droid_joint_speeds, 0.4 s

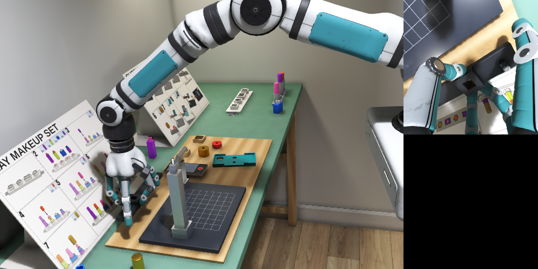R joints 5 60 67 0 53 2, 731 -60 67, 0 0 -100, 99 -13 0, 29, tips 0 -24 145, 90 -29 145, 11 19 145, -11 19 145, -89 -29 145. Torso joints 684. Base. Camera 343 847 670, 19 -89 -42, -98 -16 -10

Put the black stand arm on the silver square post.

[-0.08, -0.64, 0.55, -0.03, 0.08, 0.11, 0.91, 0.000, 0.000, 0.000, 0.000, 0.000, 0.000, 0.002, 0.000, 0.000, 0.000, 0.000, 0.000, 0.000, 0.000, 0.000, 0.000, 0.000, 0.000, 0.000]
